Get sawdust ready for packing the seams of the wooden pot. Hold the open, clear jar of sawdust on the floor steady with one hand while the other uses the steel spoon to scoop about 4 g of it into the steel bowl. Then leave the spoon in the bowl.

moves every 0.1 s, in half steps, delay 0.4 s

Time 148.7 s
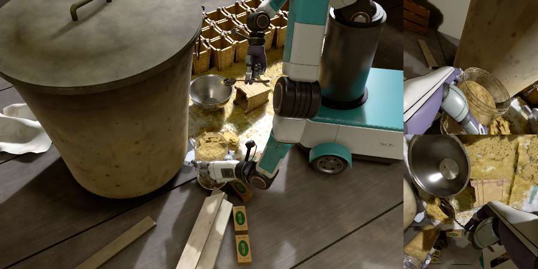C546 R531755558477530407516595527000t516542621i523555621m506555622r492529564l483531556e592673639 L496770478473544586594494533093t511513619i522386613m503393621r487394619l472402600e549673439

L504444500t502512491i500491492m501489492r500486487l498489489
L506436500t502507493m501492493
L508422499t501504496i499498498l499496495
L512410503500502500500m500498498l499496495e498424440
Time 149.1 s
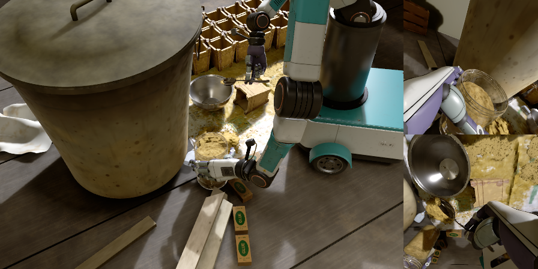C546 R531755559477530407516595527000t516542621i523555621m506555622r492529564l483531556e592673639 L496767478473544586594494532093t513525615i522378607m503380613r487380613l471388591e549671437

L517412517500510498500
L520424533500518494500
L519454547499526490500
L518486555497532488500
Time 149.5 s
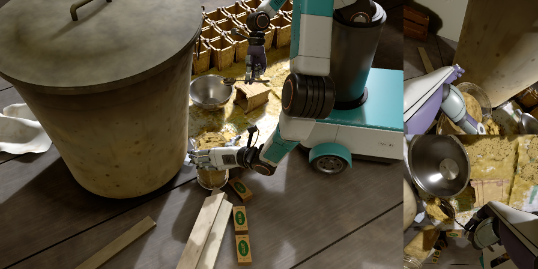C546 R531755559477530407516595527000t516542621i523555621m506555622r492529564l483531556e592673639 L498752478473544586594494532093t515535607i521371601m504370605r487370602l469379581e551659425

L518502559493534488500
L518506559491534489500
L518508561487532489500
L518512561481530491500
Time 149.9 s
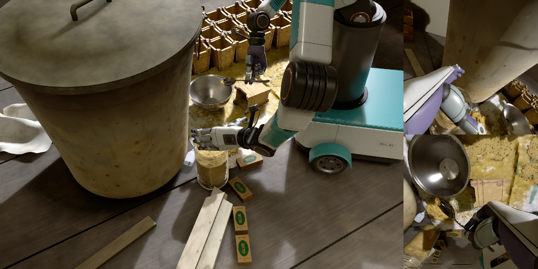C546 R531755559477530407516595527000t516542621i523555621m506555622r492529564l483531556e592673639 L502739486489547588598489518093t515536606i521372601m504370605r487370602l469377578e548645416

L516514555480524495500
L513516547480518497500
L512512549482516499500
L507506548488514501500e595562533
